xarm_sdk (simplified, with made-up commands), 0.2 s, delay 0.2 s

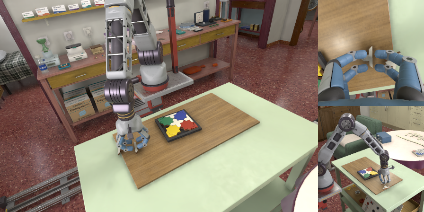R 721 -299 27, 0 0 -100, -24 -97 0, 15, tips 18 -16 130, 18 16 130, -18 16 130, -18 -16 130. Base. Camera 1244 -395 557, -76 32 -57, 46 88 -12
arm.set_servo_cartesian([720.8, -299.0, 27.3, -179.8, -0.2, -13.8])
arm.set_gripper_position(102)
arm.move_thumb(18.4, -15.5, 130.5)
arm.move_index(18.4, 15.6, 130.2)
arm.move_middle(-18.4, 15.7, 130.4)
arm.move_ring(-18.4, -15.7, 130.5)
base.move(0.0, 0.0, 0.0)

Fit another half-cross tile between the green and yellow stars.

arm.set_servo_cartesian([720.8, -299.0, 15.9, -179.8, -0.3, -13.8])
arm.set_gripper_position(83)
arm.move_thumb(18.4, -13.7, 130.7)
arm.move_index(18.4, 13.0, 129.6)
arm.move_middle(-18.4, 13.1, 129.8)
arm.move_ring(-18.4, -11.9, 130.5)
